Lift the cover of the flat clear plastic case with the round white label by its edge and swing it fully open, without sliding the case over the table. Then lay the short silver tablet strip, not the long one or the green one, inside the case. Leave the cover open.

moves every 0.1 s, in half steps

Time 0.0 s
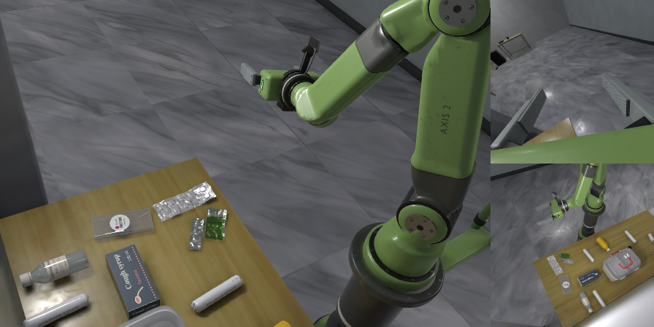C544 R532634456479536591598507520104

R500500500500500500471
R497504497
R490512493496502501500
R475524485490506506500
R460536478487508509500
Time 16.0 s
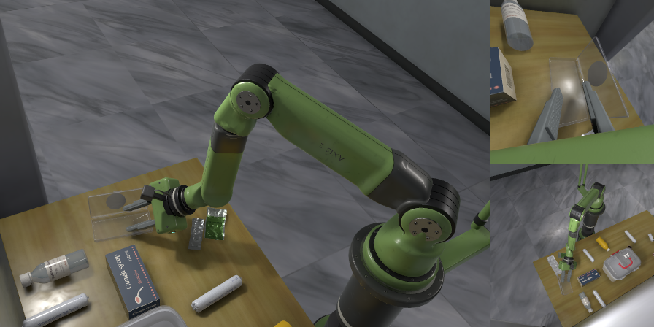C544 R461713413422562510474454585036

R503502505497500497500
R502498509
R501496511495500496500
R500504506485498494500
R501514502476498491500
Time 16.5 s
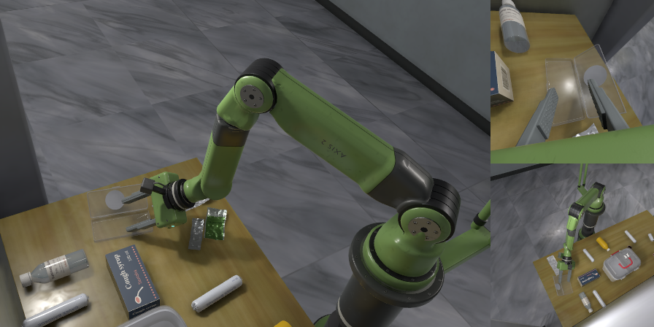C544 R461712415423564506473459587054

R501516502470500489500
R503516503470500489500
R501516502470500487500
R501514502474500489500
R501512502482500491500
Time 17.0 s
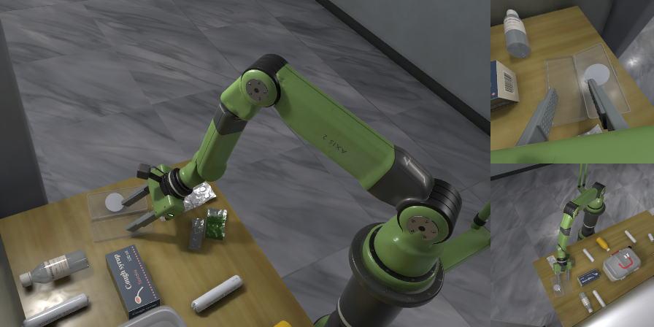C544 R460714416429569489470484594054

R503510503491500495500
hold
hold
hold
R507492498499498498490
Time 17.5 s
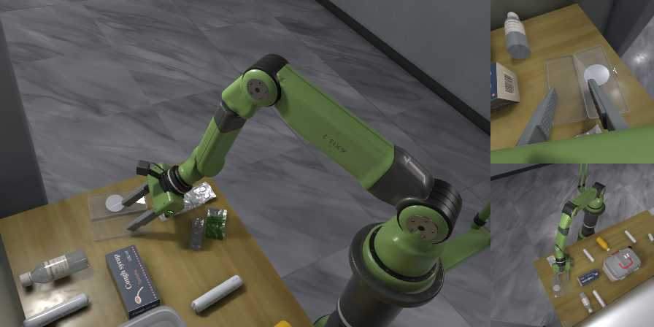C544 R460715416430570486470488595054

R512476495499494498490
R523462492498480499487
R541462489496464499500
R556470487494452498500
R563480482492444498500
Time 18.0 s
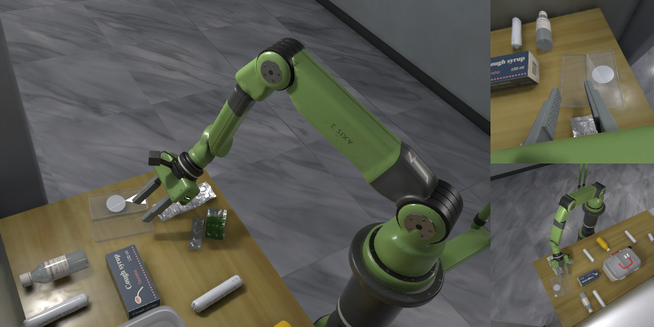C544 R468708414435570471451491587041

R566488481492438498500
R568492480491434495500
R568492482493432496500
R568492482493432496500
R573490483492432498500
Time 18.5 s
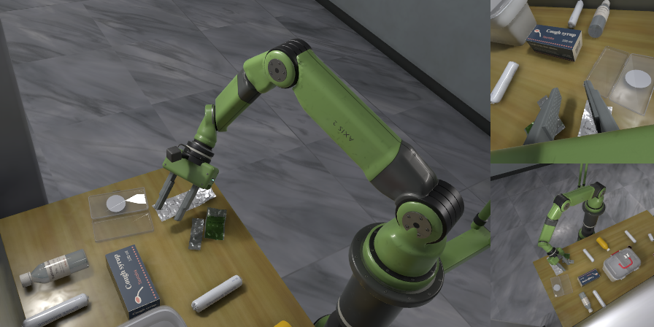C544 R485705409466568435410497544041

R578492482490434497500
R574496481492440498500
R566502481495452496500
R547510482496470499500
R527516487
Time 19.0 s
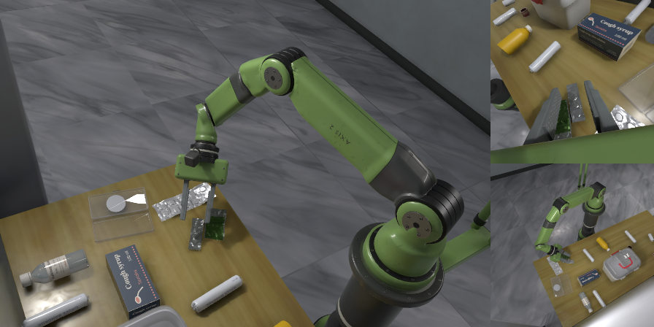C544 R500704406494565424400500508041

R511516491
R504510495
hold
hold
hold
R500514494
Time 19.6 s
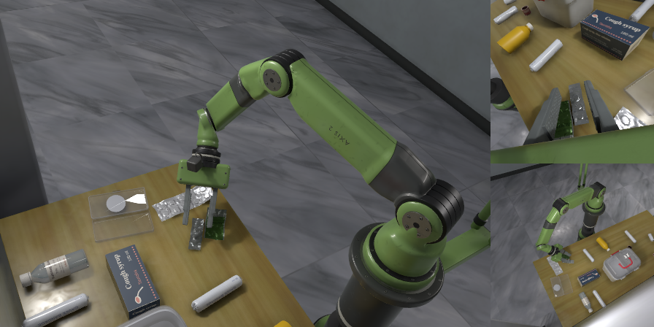C544 R501707404495564423400500506041

R497528487
R497540482
R497544482
R497540487
R498530491
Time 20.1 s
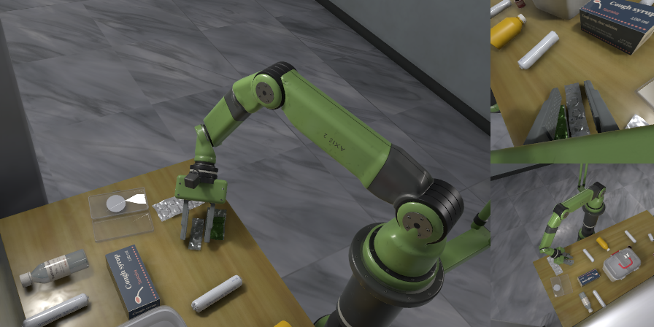C544 R500716400495564423400500506041

R501516498
hold
R500504500
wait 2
R500504500502500501490
R500504500502500501490
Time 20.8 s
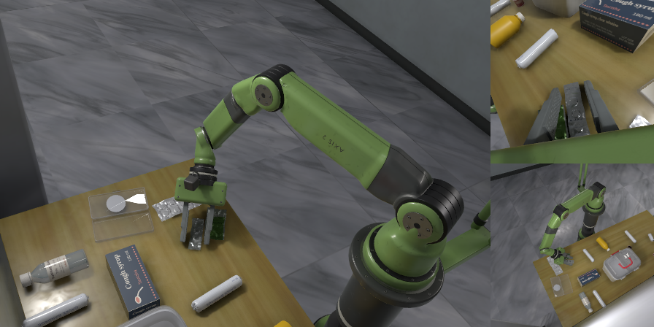C544 R501717400495564423400500506037

R500504500502500501490
R498502499500500500493
hold
R500500500500500500497
hold
hold
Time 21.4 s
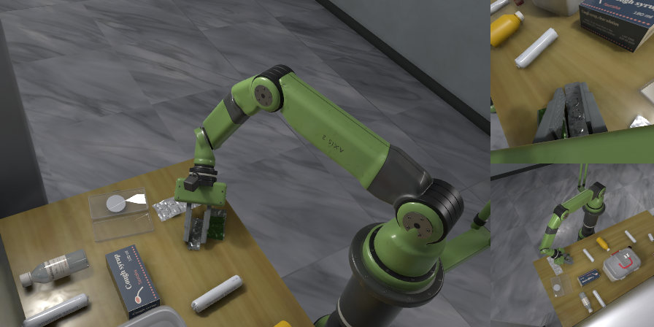C544 R500717400495564423400500506027

hold
hold
R498486501
R491470502500502500500
R472456504500514500500
R452456507500528500500
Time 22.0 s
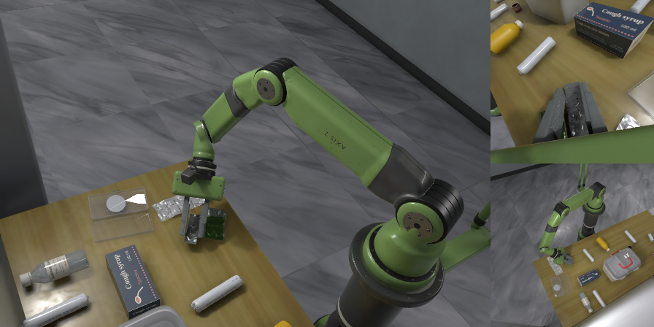C544 R498712401493564424400500510027

R426466510500544500500
R409478514500556500500
R402488516500564500500
R406492517499566502500
R410494516499568502500
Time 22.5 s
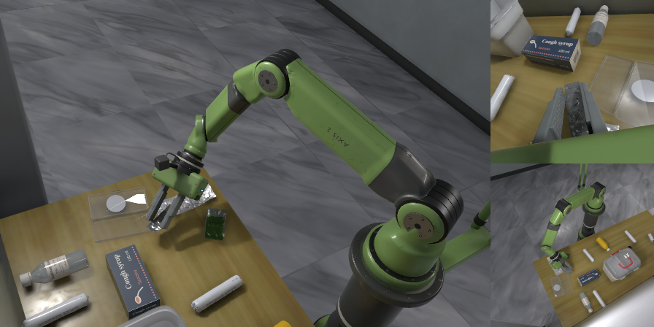C544 R476707404456564437418500557027

R412496519500568500500
R409496520500568500500
R412498519500564500500
R420504517502556501500
R438512514502546501500
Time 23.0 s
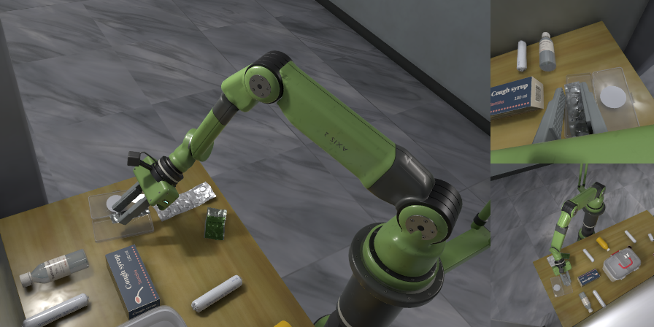C544 R455707408431564467457500590027

R462518508502532501500
R480518505500520500500
R493512502500510500500
R496508501
R500504500500502500500
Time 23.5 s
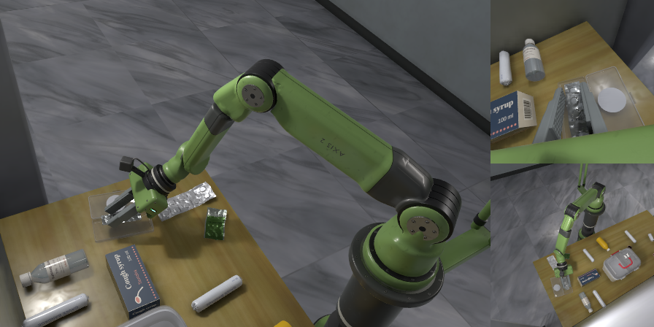C544 R451710409427564476469500595027

hold
hold
hold
R502514499
R502528499
R502534499
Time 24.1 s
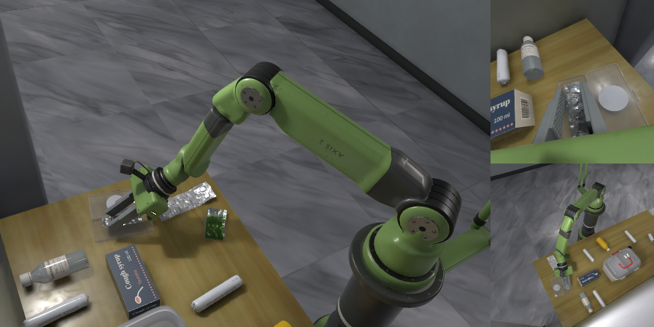C544 R451712409427564477470500595027

R502528501
R502516501
hold
hold
hold
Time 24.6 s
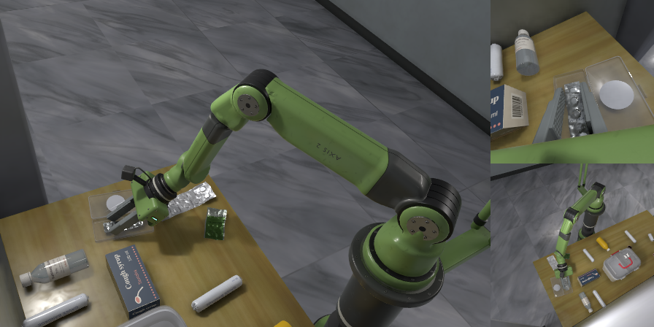C544 R452716409427564477470500595027

R500500500500500500510
R500500500500500500504
hold
hold
hold
hold
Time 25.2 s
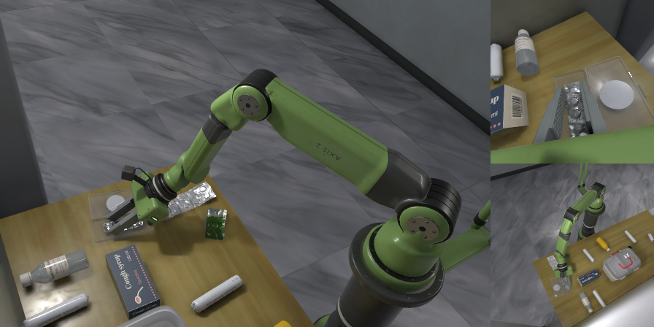C544 R452716409427564477470500595027

hold
R500500500
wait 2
R502486501
R506470502
R515444504
R525422507
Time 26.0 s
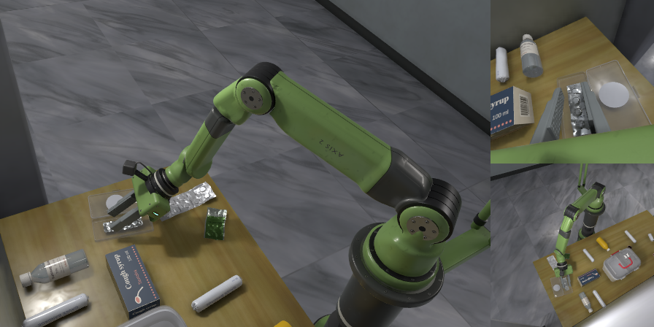C544 R452712409427564477470500595031

R534406512
R536408512
R531426509
R521452506
R512478503
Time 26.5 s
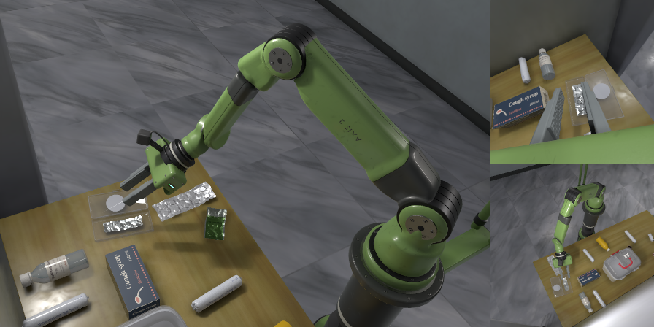C544 R460692412427564477470500595031

hold
hold
R498500499
hold
hold
